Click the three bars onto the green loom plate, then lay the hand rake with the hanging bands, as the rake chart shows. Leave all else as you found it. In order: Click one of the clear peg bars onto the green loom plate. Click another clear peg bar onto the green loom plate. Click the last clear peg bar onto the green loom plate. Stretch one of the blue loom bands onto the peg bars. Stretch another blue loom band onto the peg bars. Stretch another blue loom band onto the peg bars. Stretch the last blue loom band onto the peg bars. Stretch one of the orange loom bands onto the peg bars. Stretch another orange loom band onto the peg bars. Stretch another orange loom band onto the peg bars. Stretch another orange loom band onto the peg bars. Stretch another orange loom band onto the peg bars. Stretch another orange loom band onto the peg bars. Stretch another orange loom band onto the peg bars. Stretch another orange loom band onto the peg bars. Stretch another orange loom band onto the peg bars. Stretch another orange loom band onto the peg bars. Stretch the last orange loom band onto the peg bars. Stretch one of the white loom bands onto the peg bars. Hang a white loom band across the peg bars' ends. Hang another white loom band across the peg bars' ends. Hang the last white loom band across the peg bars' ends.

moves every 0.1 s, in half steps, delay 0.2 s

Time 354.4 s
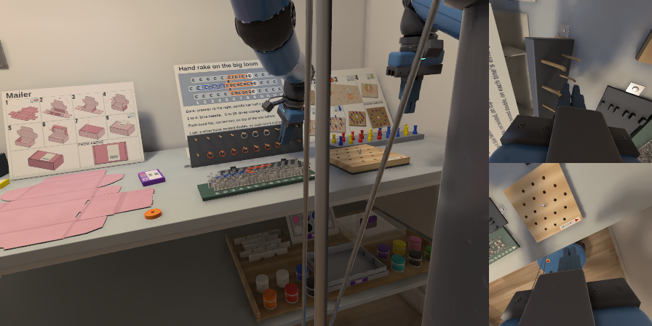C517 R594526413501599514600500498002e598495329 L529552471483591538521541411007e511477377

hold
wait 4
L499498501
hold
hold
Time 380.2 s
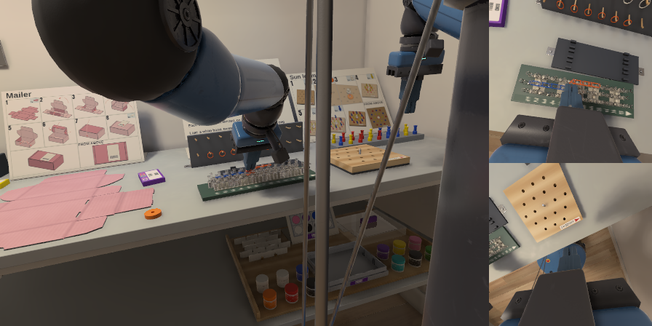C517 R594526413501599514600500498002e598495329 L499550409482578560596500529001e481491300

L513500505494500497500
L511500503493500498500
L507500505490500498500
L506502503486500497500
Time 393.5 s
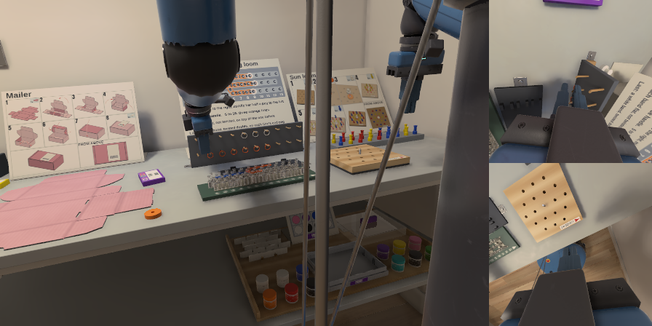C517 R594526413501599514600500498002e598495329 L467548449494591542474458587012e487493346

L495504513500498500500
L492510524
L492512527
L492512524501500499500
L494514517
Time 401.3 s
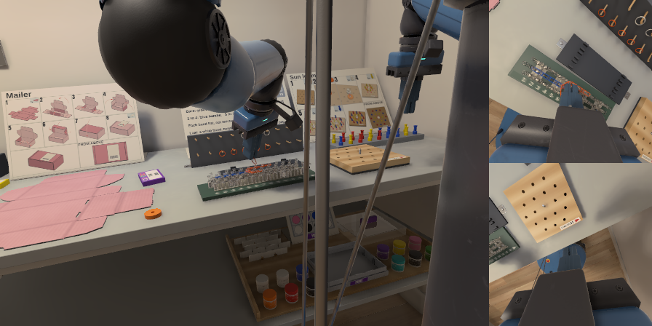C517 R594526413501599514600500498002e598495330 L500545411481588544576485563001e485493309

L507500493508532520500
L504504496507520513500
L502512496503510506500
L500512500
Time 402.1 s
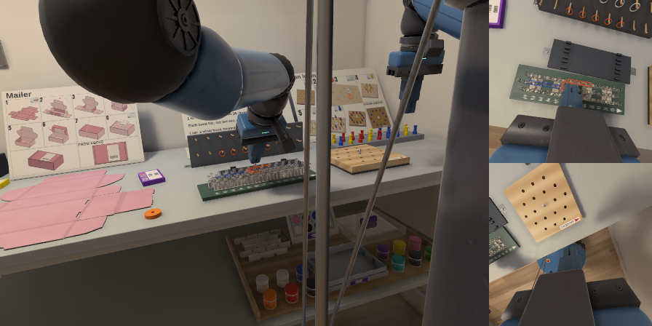C517 R594526413501599514600500498002e598495329 L502546409483579559596499529001e480491302

hold
L500506503501500501500
L501512504503500503500
L501512504
L503512503503500500500
L506510503
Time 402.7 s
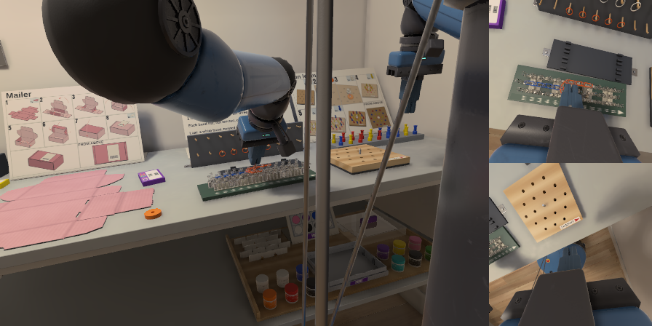C517 R594526413501599514600500498002e598495329 L502548410482578560596500529001e480492303

L507508502500500500500
L507504502497500500500
L508502503
L511502503496500498500
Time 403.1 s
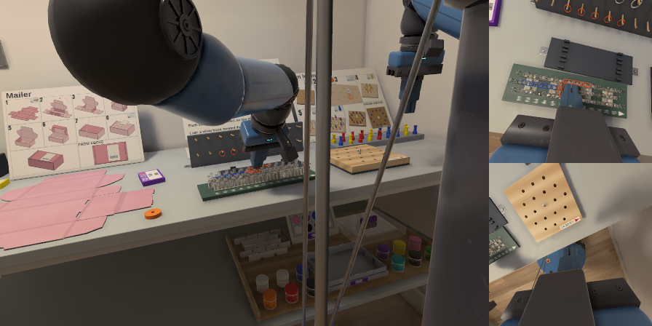C517 R594526413501599514600500498002e598495329 L503550411482578560596500529001e480492304

L511500503496500498500
L513500505496500498500
L513500505493500498500
L510500505490500495500
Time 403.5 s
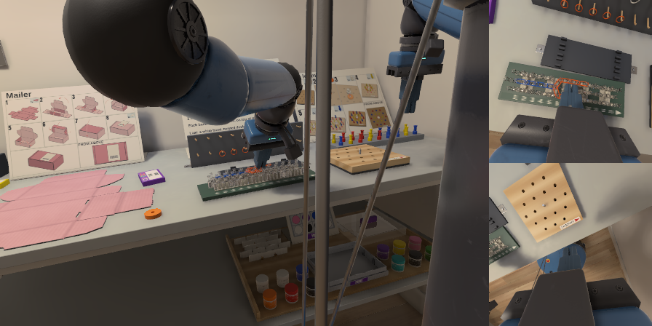C517 R594526413501599514600500498002e598495329 L506550411482580558596500529001e481492306

L507500505487500495500
L504500504485500495500
L504500504485500495500
L503502503485500495500
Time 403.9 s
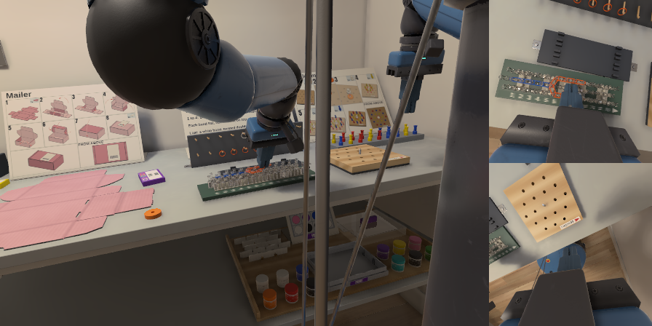C517 R594526412501599514600500498002e598495329 L507551412484585551596500529001e483493309

L501504501485500495500
L503502503485500495500
L504502502483500494500
L504502502482500495500
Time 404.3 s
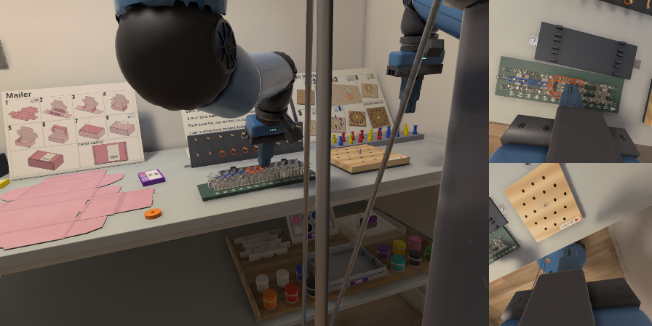C517 R594526412501599514600500498002e598495329 L508551413488591541596500529001e486494314

L503502503483500496500
L504502504485500495500
L503502503485500495500
L503502503485500495500
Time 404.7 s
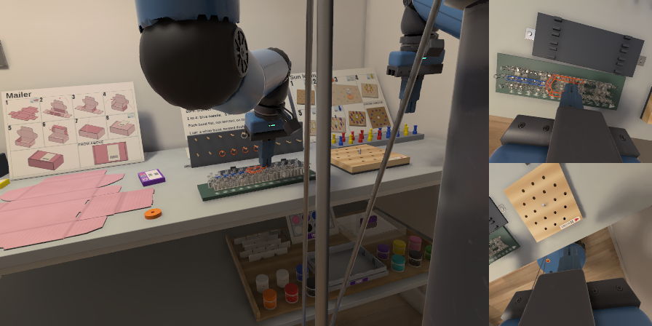C517 R594526412501599514600500498002e598495329 L509551413491595529596500529001e489495320

L504502504483500494500
L504502504482500495500
L503502503483500496500
L504502504485500495500
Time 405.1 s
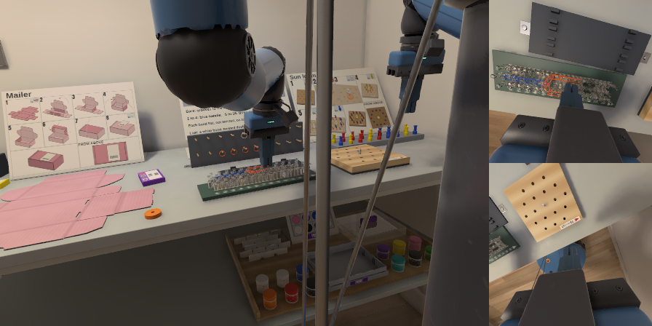C517 R594526412501599514600500498002e598495329 L509552413495598517596500529001e491495326

L504502504485500495500
L504502502485500495500
L503502497487500495500
L503502494493500498500
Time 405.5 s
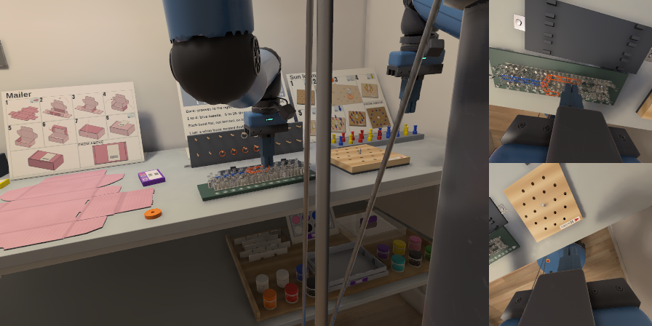C517 R594526412501599514600500498002e598495329 L510552414498600506596500529001e493495332

L503502492
L503502492500504500500
L502500490500512500500
L503500492500524500500
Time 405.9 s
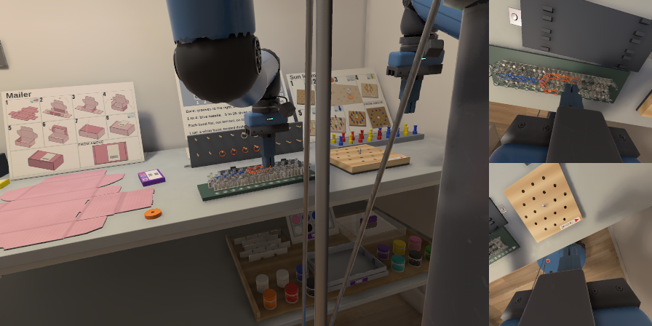C517 R594526413501599514600500498002e598495330 L511553413500600500596500529001e493495335

L504500496500536500500
L507500499500550500500
L507500499500564500500
L507500499500570500500
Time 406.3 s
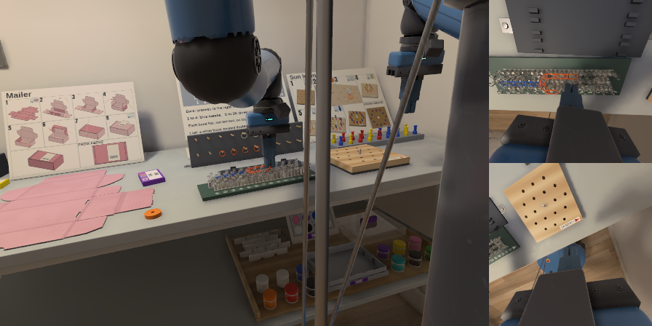C517 R594526413501599514600500498002e598495329 L512553411500600500600500507001e493495334

L509500498500570500500
L509500498500572500500
L507500496500572500500
L506500495500572500500
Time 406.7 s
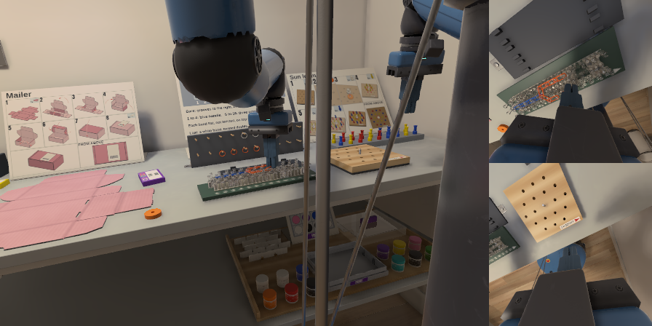C517 R594526413501599514600500498002e598495329 L514553411500600500589500455001e493495334

L506500492500572500500
L505500490500572500500
L503500492500572500500
L500500492500572500500
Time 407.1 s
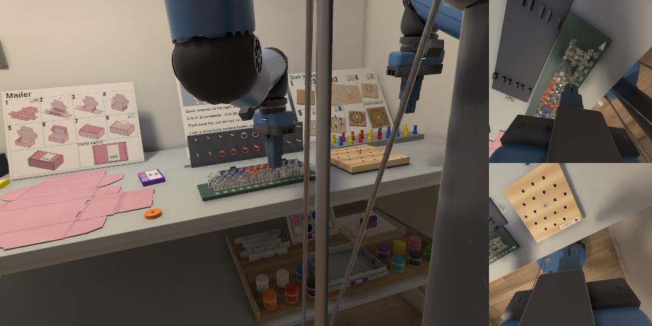C517 R594526413501599514600500498002e598495329 L515553410500600500552500414001e493495333

L500500492500570500500
L500500492500562497500
L499500493499550496500
L499500496498528489500
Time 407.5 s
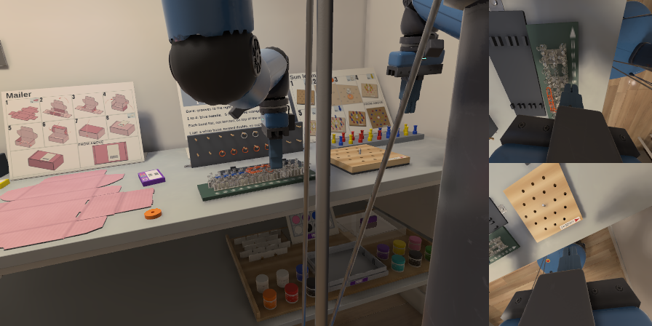C517 R594526413501599514600500498002e598495329 L515553408500600500500500400001e492495331

L500498500498510483500
L500498500497502481500
L500500500495502480500
L499500499495502480500
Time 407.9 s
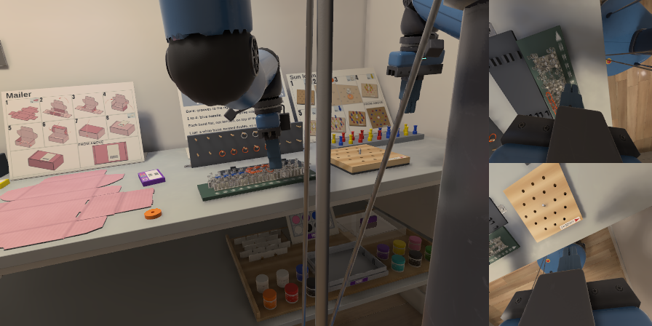C517 R594526413501599514600500498002e598495329 L515552407508600499482500402001e492495330

L499498499497502481500
L499500501497502481500
L499500501495502480500
L499498501497500481500
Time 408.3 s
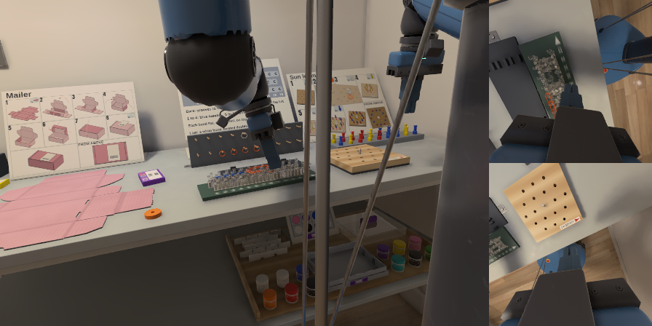C517 R594526413501599514600500498002e598495329 L515552407523597495480500402001e492495331

L499500501497500481500
L499500501497502481500
L497500500497502481500
L497500497498502486500
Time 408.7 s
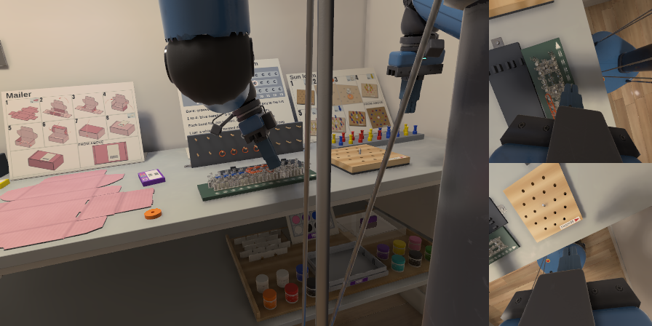C517 R594526413501599514600500498002e598495329 L515552407540591491479500402001e491495332

L499500493499500493500
L498500491
L498500491
hold
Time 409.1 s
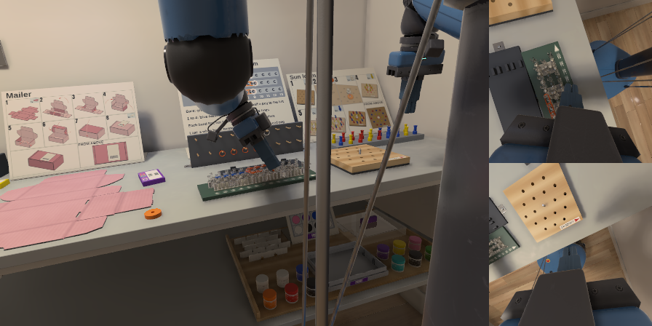C517 R594526413501599514600500498002e598495329 L514552406548587489478500402001e491495333

hold
hold
L501496499
L499492499
L497492500
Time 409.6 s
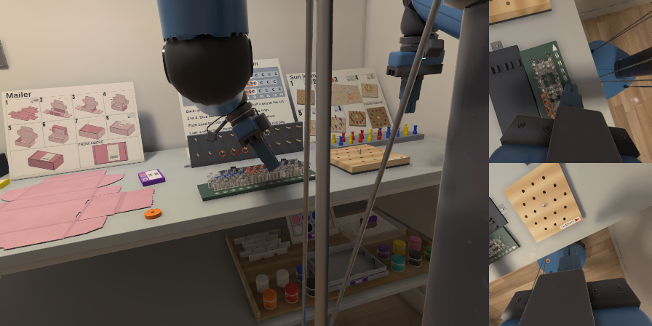C517 R594526413501599514600500498002e598495329 L514552406547587489478500402001e491495332

L500492503
L498494507
L497496508
L498498507
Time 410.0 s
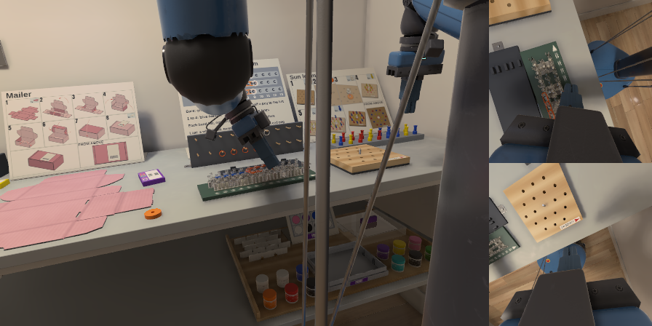C517 R594526413501599514600500498002e598495329 L514550405547587489478500402001e491495332

L498496507
L497492506
L498490504
L500490503
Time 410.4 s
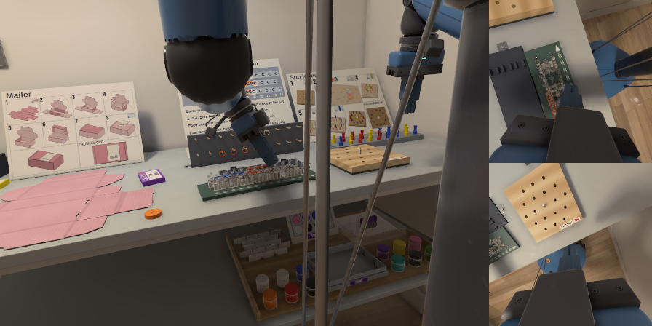C517 R594526413501599514600500498002e598495329 L514550407547587489478500402001e491495334

L500488503
L500488503
L500490503499496501500
L497494503498484507500
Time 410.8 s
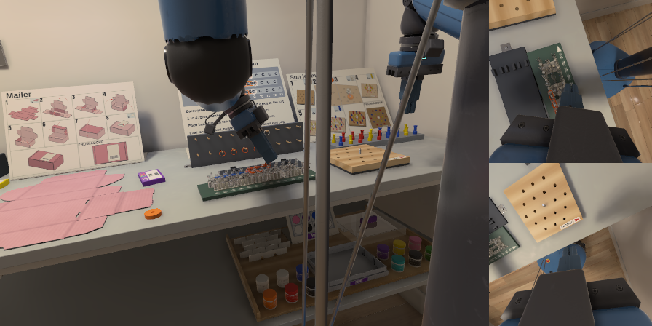C517 R594526413501599514600500498002e598495329 L513547408547587489478500402001e490495334

L497500503497472511500
L497502503497466514500
L497502500497466514500
L496502501498466513500
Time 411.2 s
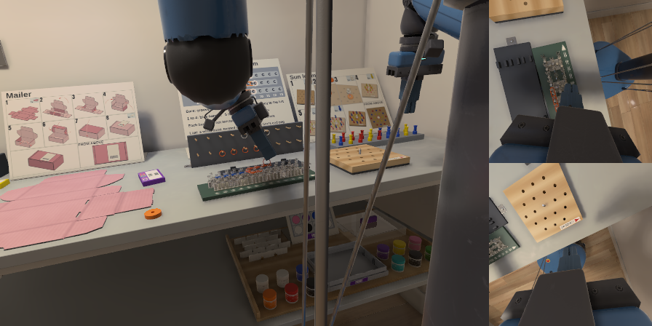C517 R594526413501599514600500498002e598495329 L513546409544590494490498401001e491495333

L496502501500464511500
L496500501501464510500
L494500500500464508500
L494500500501464507500
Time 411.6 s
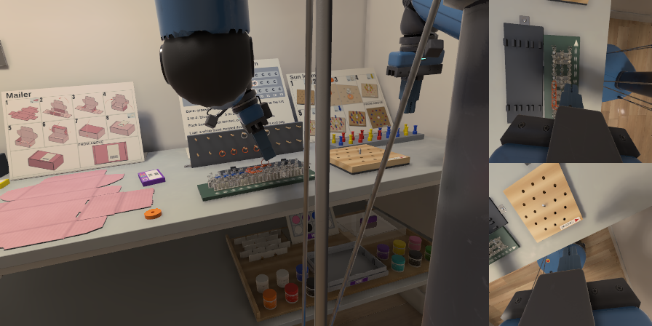C517 R594526413501599514600500498002e598495329 L512547410535594503517497402001e491495328

L494500500502464509500
L494500500502464509500
L496500501504464507500
L493500501507464505500
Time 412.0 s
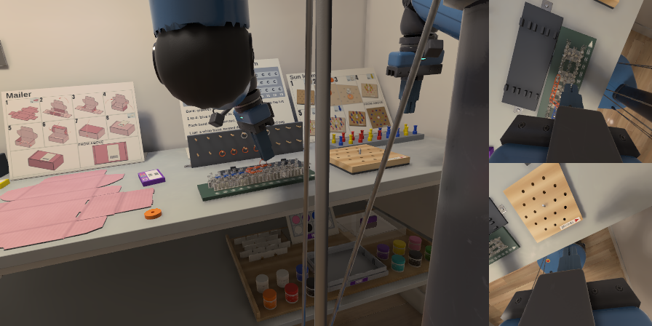C517 R594526413501599514600500498002e598495330 L511547410527595513544500410001e491495323

L493500501506464503500
L492500500506462503500
L493498501508462503500
L493500498510462502500
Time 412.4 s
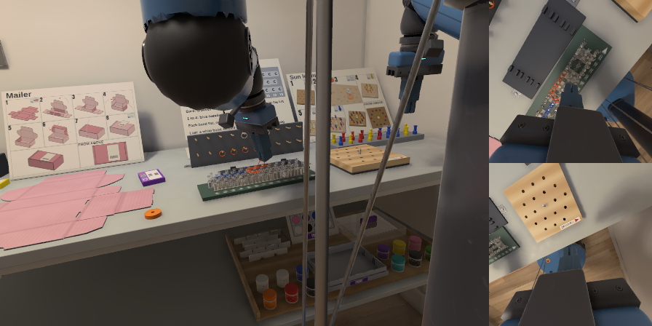C517 R594526413501599514600500498002e598495329 L509547411518596523567505426001e490495318

L493498498508464500500
L493498501508464500500
L493500501510464499500
L493500498511464498500
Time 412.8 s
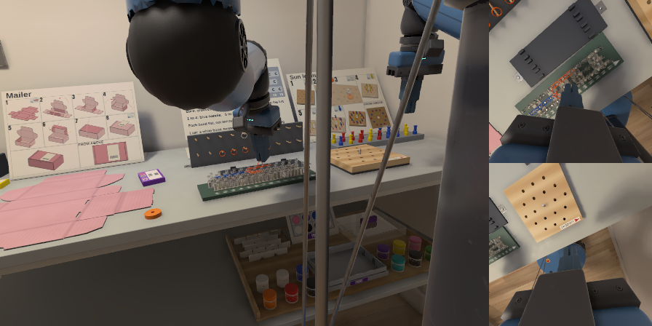C517 R594526413501599514600500498002e598495329 L508547411508594533586510449001e489494313

L492500497514464498500
L490498498514466498500
L490498498513466496500
L492498497514466495500
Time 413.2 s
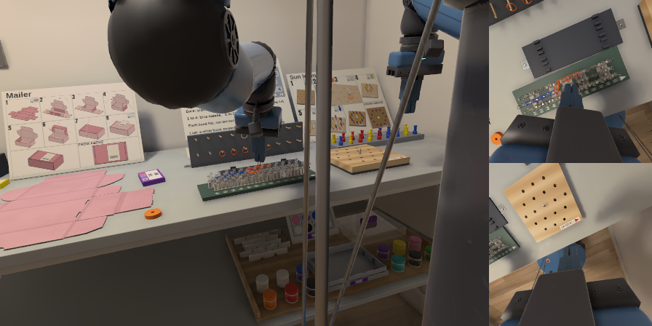C517 R594526413501599514600500498002e598495329 L506547411499591542596512475001e486493309

L493498495516466494500
L493498495516468494500
L490498495517468492500
L490498495519468491500
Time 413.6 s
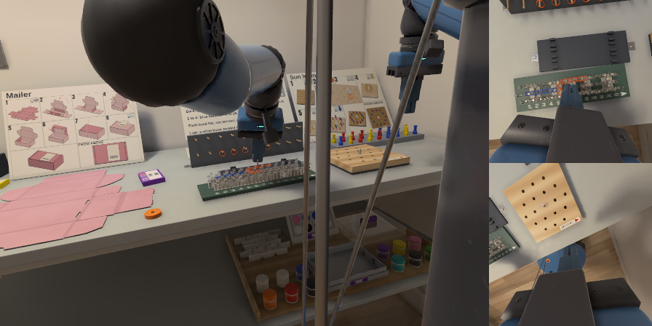C517 R594526413501599514600500498002e598495329 L504547411491586551600509502001e484492305

L493498495517470492500
L496500496510482496500
L499500499503494497500
L500498500
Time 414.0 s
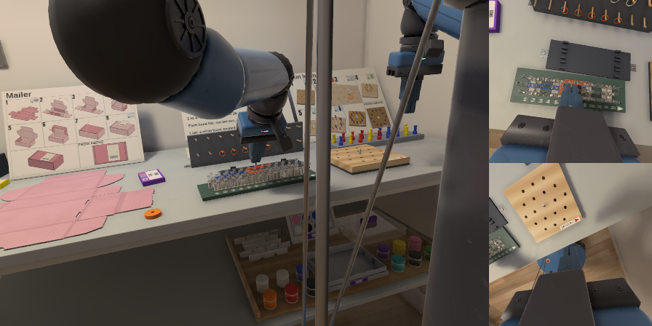C517 R594526413501599514600500498002e598495329 L503546410484580558597502524001e481492303

hold
hold
hold
hold
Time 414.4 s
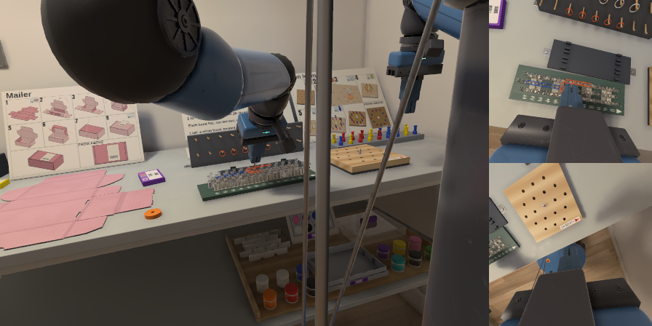C517 R594526413501599514600500498002e598495329 L502546410482579559596500529001e480491302

L499506501501500501500
L498512504
L500512503501500501500
L501510504
L504512502
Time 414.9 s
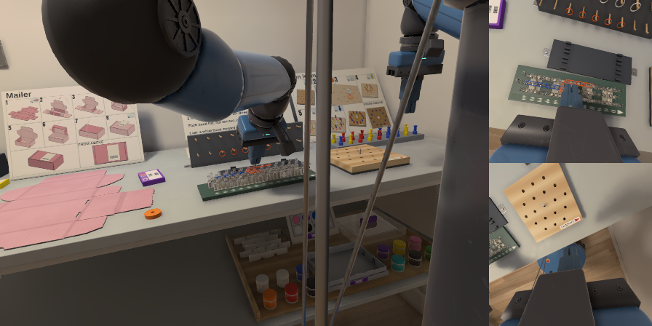C517 R594526413501599514600500498002e598495329 L502548410482578559596500529001e481492303

L507508502
L508506503
L508504503499500499500
L511502503496500498500
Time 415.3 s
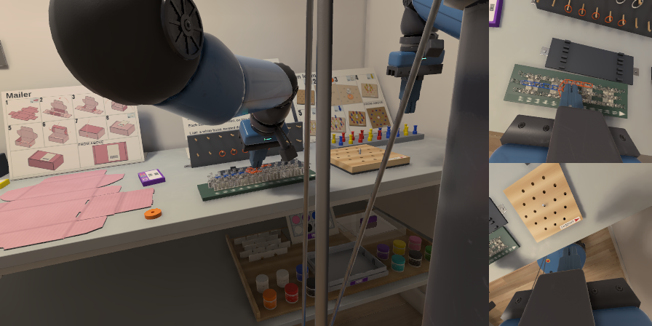C517 R594526413501599514600500498002e598495329 L503550411481578560596500529001e481492304

L513500505496500498500
L513498505496500498500
L511500503493500498500
L508500503492500497500
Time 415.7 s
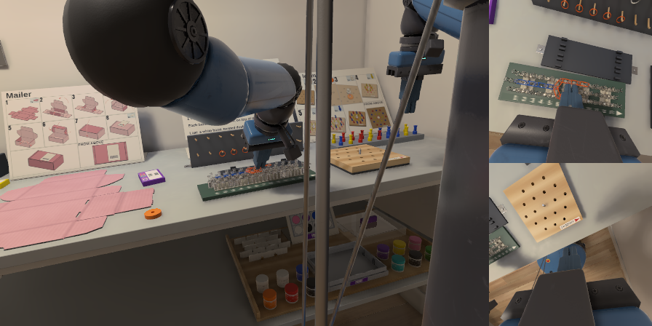C517 R594526413501599514600500498002e598495329 L505550412482579558596500529001e481493306

L506502503487500495500
L506502503485500495500
L504500504485500495500
L503502503485500495500
